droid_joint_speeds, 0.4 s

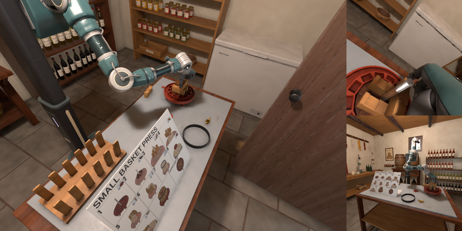R joints -13 40 34 86 61 -63 -31, 403 -542 949, 2 2 -100, 100 -1 2, 56, tips 15 0 125, 15 97 126, 6 45 63, -10 43 56, -22 42 51. Torso joints 874. Base. Camera -419 -841 1549, 64 27 -72, 46 -88 8

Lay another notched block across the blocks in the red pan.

[0.00, 0.00, 0.00, 0.00, 0.00, 0.00, 0.00, 0.37, 0.000, -0.024, -0.003, 0.001, 0.018, -0.004, 0.000, 0.000, 0.000, 0.000, 0.000, 0.000, 0.000, 0.000, 0.000, 0.000, 0.000, 0.000, 0.000]
